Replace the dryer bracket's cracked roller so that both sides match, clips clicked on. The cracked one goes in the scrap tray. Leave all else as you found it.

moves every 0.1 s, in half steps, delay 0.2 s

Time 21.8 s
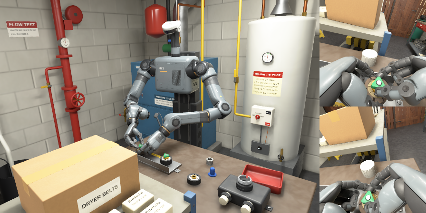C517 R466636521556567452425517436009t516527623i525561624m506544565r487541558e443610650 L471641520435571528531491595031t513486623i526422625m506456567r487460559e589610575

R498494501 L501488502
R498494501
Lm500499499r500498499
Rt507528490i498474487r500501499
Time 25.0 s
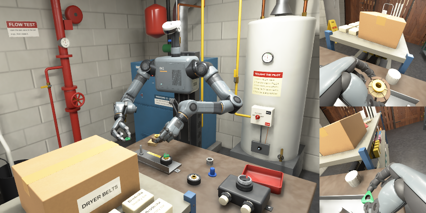C517 R447630531561560448426518435011t517526623i525562625m506545563r486543556e435610663 L496621507431570515513492599033t518488623i526422625m506455563r486457556e605601575

L596500451500482500500
Ri499494498 L595500449500480500500
L595500449500480500500e534478516
L596500451502482499500
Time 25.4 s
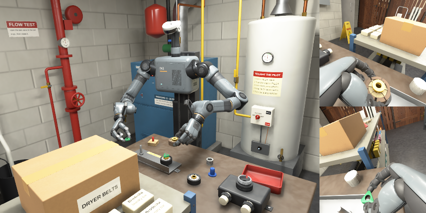C517 R447630532561560448426517435011t517525623i525562625m506545563r486543556e435610663 L514621497429570507501491600033t518488624i526422625m506455563r486457556e614598580

L596498451499482498500
L595498449500480500500
L595500449500480500500t502481497
L595500449500482500500
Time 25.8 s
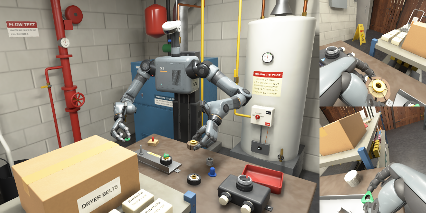C517 R447630532561560448426517435011t517526623i525562625m506545563r486543556e435610663 L535621486429570497488491599033t518488624i526422625m506455563r486457556e621593584

L596500451500482500500
L596500451500480500500e512482498
L595500452499480498500
L594500450499480498500
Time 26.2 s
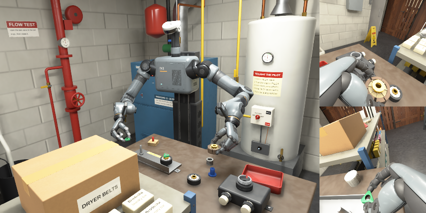C517 R447630531561560448426517435011t517526623i525562625m506545563r486543556e435610663 L558621473430570486472491596033t517488624i526422625m506455563r486457556e624590585

L594500450500480500500
L594506450500480500500
L590516453502480499500
L580542459502478499500
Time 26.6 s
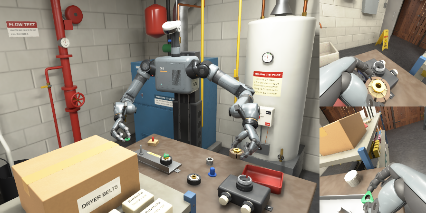C517 R447630532561560448426517435011t517526623i525562625m506545563r486543556e435610663 L576621463432570478460491591033t517488623i526422625m506455563r486457556e625588584

L562564468499478498500
L538564480499484498500
L520548489499490498500
Rt500507498 L507526497
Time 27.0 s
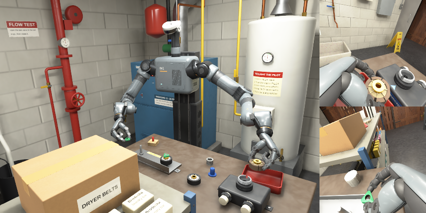C517 R447630531561560448426517435011t517526623i525562625m506545563r486543556e435610663 L594631453437571467446491584033t517488623i526422625m506455563r486457556e621590580

L501510502500498500500
hold
hold
hold
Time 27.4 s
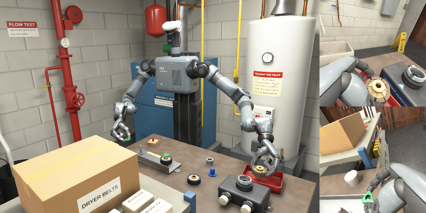C517 R447630532561560448426517435011t516526623i525562625m506545563r486543556e435610663 L596636452438571465443491582033t517488623i526422625m506455563r486457556e618593579

L500504500
L500508500
L500510500
L500510500
L499510498
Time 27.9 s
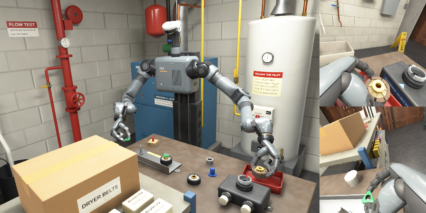C517 R447630531561560448426517435011t516526623i525562625m506545563r486543556e435610663 L596637452439571465443491582033t517488623i526422625m506455563r486457556e618593579

L497508500
L498510501
L501510502
L501510502
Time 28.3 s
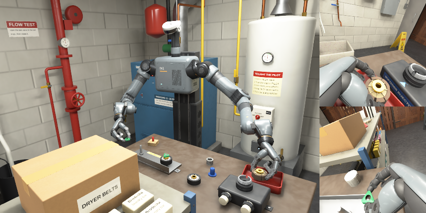C517 R447630531561560448426517435011t516526623i525562625m506545563r486543556e435610663 L596639452438571465443491582033t517488623i526422625m506455563r486457556e617594579

L500510500e500498497
Rt502507499 L500510500
L500510500
L498512501
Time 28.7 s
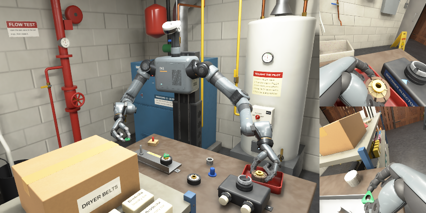C517 R447630532561560448426517435011t516526623i525562625m506545563r486543556e435610663 L596642452439571465443491582033t517488623i526422625m506455563r486457556e616594579

L500510500
L500508500
L500510500
L498510501
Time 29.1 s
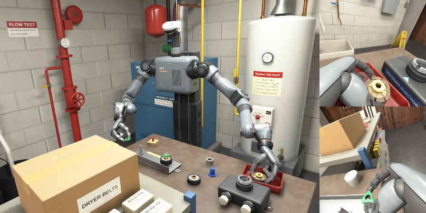C517 R447630531561560448426517435011t516526623i525562625m506545563r486543556e435610663 L596644452439571465443491582033t517488623i526422625m506455563r486457556e615595578

L500510500
L501510502
L501510502
L500514503
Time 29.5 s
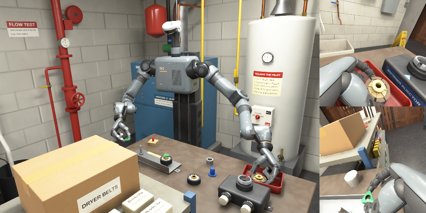C517 R447630531561560448426517435011t516526623i525562625m506545563r486543556e435610663 L596646452439571465443491582033t517488623i526422625m506455563r486457556e614595578

L500516503
L502500499
L500500500
L500502500
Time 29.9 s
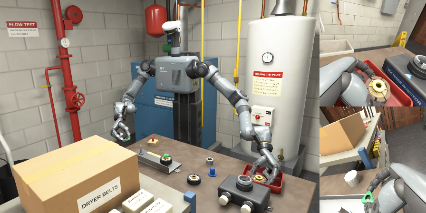C517 R447630532561560448426517435011t516526623i525562625m506545563r486543556e435610663 L596647452438570464443492582033t518488623i526422625m506455563r486457556e614596578

hold
hold
hold
Lt502485499i499515498
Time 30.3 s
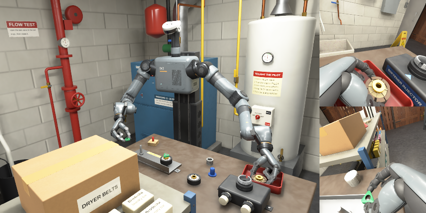C517 R447630532561560448426517435011t516526623i525562625m506545563r486543556e435610663 L596647452439571465443491582033t517488623i526422625m506455563r486457556e614596578

Lt501495500i500505500
Lt500501500i500499500
Lt500501500i500499500
Lt500502500i500499500
Lt500502500i500498500
Lt500505500i501494500m500501502r500501502
Lm500501506r500502506
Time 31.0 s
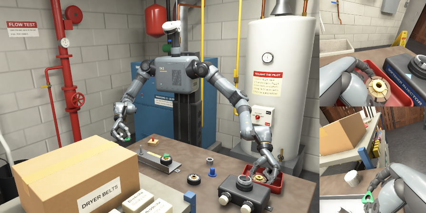C517 R447630532561560448426517435011t516526623i525562625m506545563r486543556e435610663 L596647452439571465443491582036t517491623i527420625m506455563r486457556e614596578

Lt500501500r500503506
Lm500500506r500502507
L500496500m500500506r500501505
L500478500m500500505
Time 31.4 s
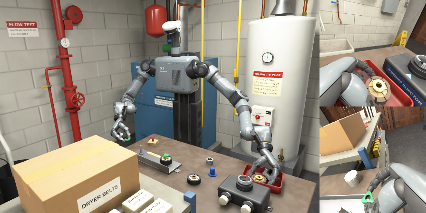C517 R447630532561560448426517435011t516526623i525562625m506545563r486543556e435610663 L596647452439571465443491582043t517495624i527414625m506456568r487459561e614596578

L498456501r500500502
L497438503
L491430505500498500500m500500501
L466436509500490500500
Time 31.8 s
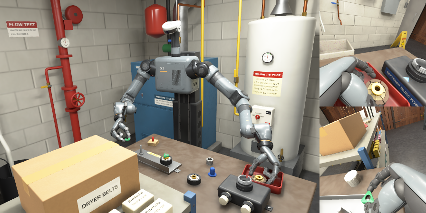C517 R447630531561560448426517435011t516526623i525562625m506545563r486543556e435610663 L596644452439571465443491582042t517494624i527414625m506456574r487460566e616594579

L439444516500480500500
L415458525500474500500
L400468529500470500500t499504500i500496500e458546505
L393484530500470500500t500508500i501492500e446544497
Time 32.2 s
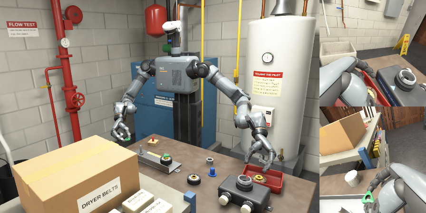C517 R448630532561560448426517435011t516526623i525562625m506545563r486543556e435610663 L591630453441571462439491579042t517494624i527414625m506456575r487460567e617596582

Rt503507499 L389496531500470500500t500507500e434544491
L387500529500470500500e426540485
L387500529500470500500e420532480
L389502531500470500500e414526477
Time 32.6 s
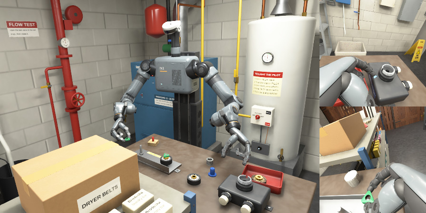C517 R447630532561560448426517435011t517526623i525562625m506545563r486543556e435610663 L568625460452571448421491561051t517500624i528407625m506456575r487460567e606605582

L389504531500470500500e409520476
L393514530501468502500e403514478
L399524528501470502500e402506481
L424530520502476499500e424502489
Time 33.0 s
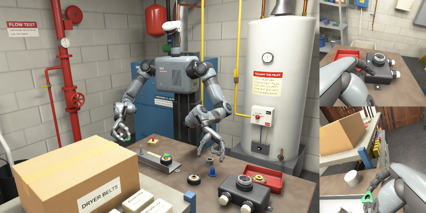C517 R447630532561560448426517435011t518526623i525562625m506545563r486543556e435610663 L545625466465571438409491541053t517501624i528406625m506456575r487460567e588611577

L453528515500484497500
L479518506500492500500
hold
Rt500507498
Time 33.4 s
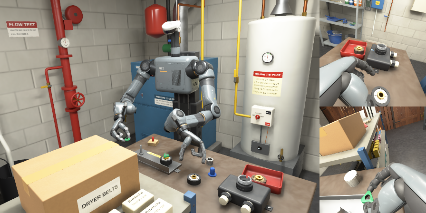C517 R447630532561560448426518435011t518526623i525562625m506545563r486543556e435610663 L528630470477571433403492524053t517501624i528406625m506456575r487460567e572612575

hold
L500502500t500497500i500502500
L505516491
L511532481t500489501i499510501m500500498r500500498
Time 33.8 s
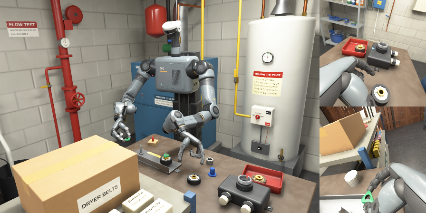C517 R447630532561560448426517435011t517526623i525562625m506545563r486543556e435610663 L528631471478571433403491523053t517501624i528406625m506456575r487460567e571612575

L513542474t500499500i500501500m500501500r500499500
L511544476t500491500i500508500m500500499r500500499
L505540481t499503499i500497499m500500501r500500501
L500534484
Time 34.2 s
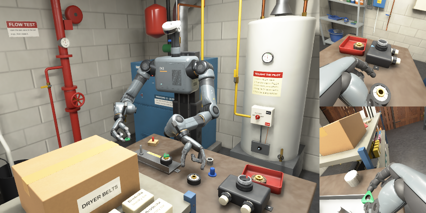C517 R447630532561560448426517435011t516526623i525562625m506545563r486543556e435610663 L529637467478571433403491523043t517494624i527413626m506456574r487460566e570612574

L498528488t500505500
L497524490t500498500i500503500
L498516494t500495500i499505500
Lt500496500i499505500
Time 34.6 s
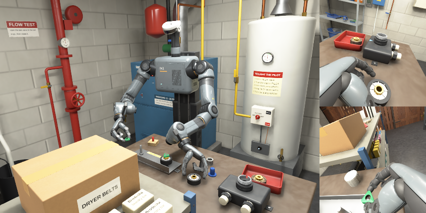C517 R447630532561560448426517435011t516526623i525562625m506545563r486543556e435610663 L530645463478571433403491523046t516496623i527410625m506456575r487460566e568611573

Lt500496500i499505500
Lt500497500i499505500
Lt500497500i499505500
Lt500497500i499505500
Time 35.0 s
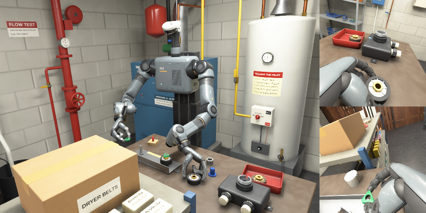C517 R447630532561560448426517435011t516526623i525562625m506545563r486543556e435610663 L529647462477571433403491523039t517492624i527416625m506456575r487460566e567611573

L500500500t500497500i500501500
Li500504500
Lt501488499i499513498m500500498r500500498
Lt501480498i498522496m500500497r500500497
L500496500t502477497i498523495m500500497
L500480500t502475496i498524494m500500497r500500497
